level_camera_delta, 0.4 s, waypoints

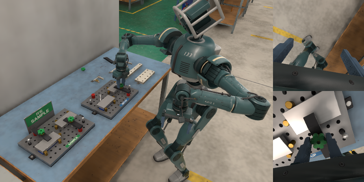R -65 857 1212, -1 100 0, 68 0 73, 34. L 218 746 724, 0 100 0, -95 0 30, 110. Base. Camera 941, 3 60 80, 100 -5 0

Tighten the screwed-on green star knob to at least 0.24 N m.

R500500499499603500467 L500500500500500500500 B500500500
